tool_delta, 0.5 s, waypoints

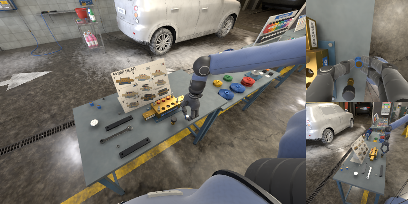R 228 639 487, 0 100 0, 52 0 -86, 14, tips 0 -17 177, 15 20 178, -15 20 178. Base. Head -15 46. Camera 694, 0 72 69, 100 0 0

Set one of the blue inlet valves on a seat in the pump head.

R474469455500500490486t500510496i500494498m500491497 B500500500
